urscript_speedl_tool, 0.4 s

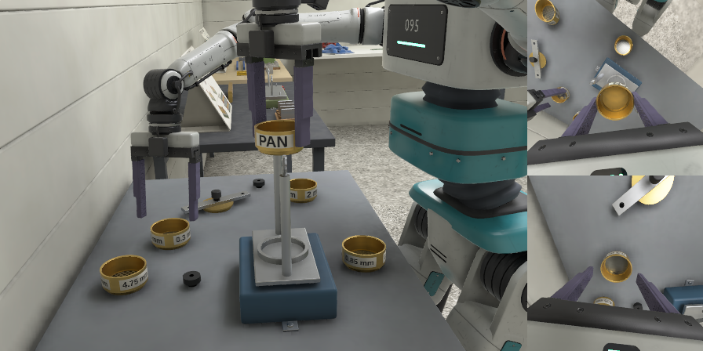R -212 405 930, -4 98 -17, 98 0 -21, 102. L 19 199 751, 0 100 0, 72 0 -69, 79. Base. Camera 473, -1 34 94, 100 4 0

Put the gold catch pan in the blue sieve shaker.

speedl(in_tool([0.000, 0.000, 0.000, 0.00, 0.00, 0.00]), a=5) # right
rq_move(52) # right
speedl(in_tool([-0.012, 0.004, 0.232, 0.01, 0.00, -0.05]), a=5) # left
rq_move(118) # left
set_base([0.000, 0.000, 0.000])
